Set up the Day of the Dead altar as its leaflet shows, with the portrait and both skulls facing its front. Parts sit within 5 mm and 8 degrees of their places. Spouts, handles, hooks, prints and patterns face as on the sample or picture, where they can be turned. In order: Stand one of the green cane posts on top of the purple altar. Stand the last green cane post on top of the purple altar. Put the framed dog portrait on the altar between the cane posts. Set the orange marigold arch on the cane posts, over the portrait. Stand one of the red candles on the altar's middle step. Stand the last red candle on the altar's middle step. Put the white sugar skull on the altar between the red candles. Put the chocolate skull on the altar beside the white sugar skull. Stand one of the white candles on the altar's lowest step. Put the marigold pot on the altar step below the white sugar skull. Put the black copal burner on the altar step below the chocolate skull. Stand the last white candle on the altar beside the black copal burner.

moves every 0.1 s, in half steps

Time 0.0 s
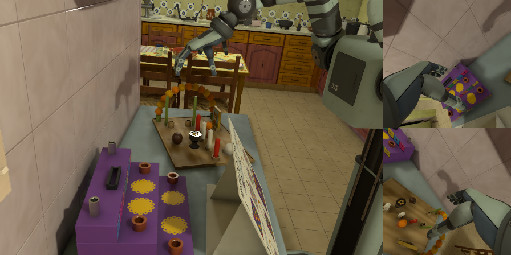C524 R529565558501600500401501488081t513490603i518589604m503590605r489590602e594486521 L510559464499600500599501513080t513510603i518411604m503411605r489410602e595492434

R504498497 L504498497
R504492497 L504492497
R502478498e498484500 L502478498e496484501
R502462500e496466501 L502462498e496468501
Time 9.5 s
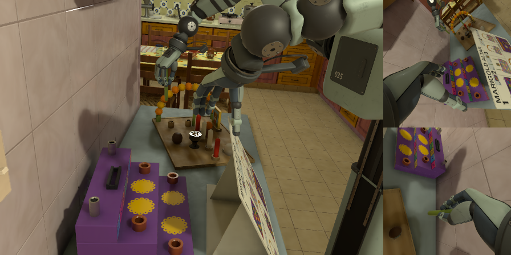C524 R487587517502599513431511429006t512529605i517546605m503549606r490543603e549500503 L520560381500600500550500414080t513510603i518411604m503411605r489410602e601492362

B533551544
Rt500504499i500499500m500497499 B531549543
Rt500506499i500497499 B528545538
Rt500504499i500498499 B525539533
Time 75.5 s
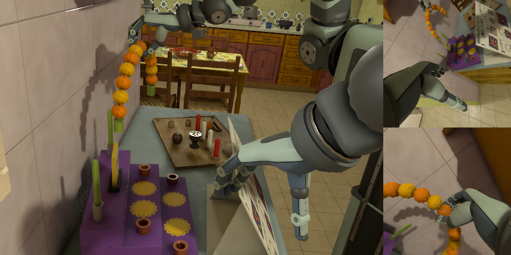C524 R474543442451587506413451508023t513521604i518556605m503557605r489554602e575469444 L528560324500600500566500425080t513510603i518411604m503411605r489410602e610491319

R462474412498478500500e473506506
R460476412500478500500
R461480416500480502500
R464486423500482502500
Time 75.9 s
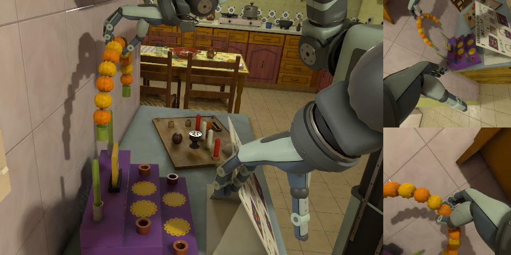C524 R465538423451587498413451494023t513521604i518556605m503557605r489554602e570471443 L528560324500600500566500425080t513510603i518411604m503411605r489410602e610491319

R475500445500486500500
R487510471498492500500
R495508491
hold
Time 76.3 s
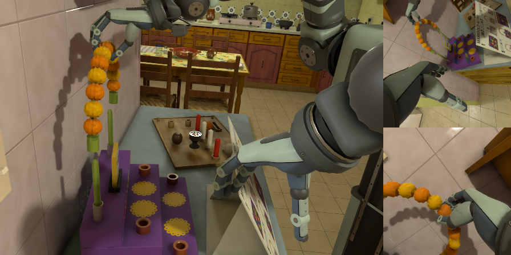C524 R461540416451587495414451490023t513521604i518556605m503557605r489554602e565474441 L528560323500600500566500425080t513510603i518411604m503411605r489410602e610491319

hold
hold
hold
hold
R501500506
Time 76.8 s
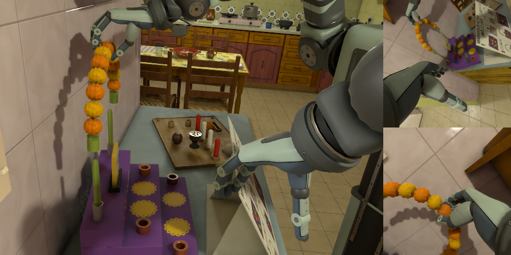C524 R461540416451587495414451490023t513521604i518556605m503557605r489554602e565474441 L528560323500600500566500425080t513510603i518411604m503411605r489410602e610491319

R501500508
hold
hold
hold
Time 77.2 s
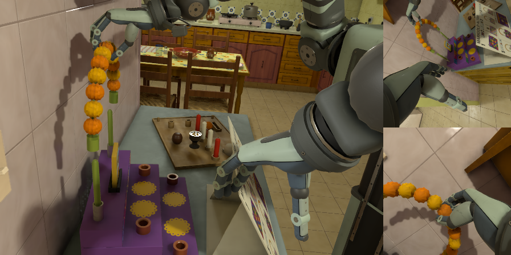C524 R461540417451587495414451490023t513521604i518556605m503557605r489554602e565474442 L528560324500600500566500425080t513510603i518411604m503411605r489410602e610491319

R496502501502496498500
R490508500503492496500
R489516502501492496500
R493520503501496496500
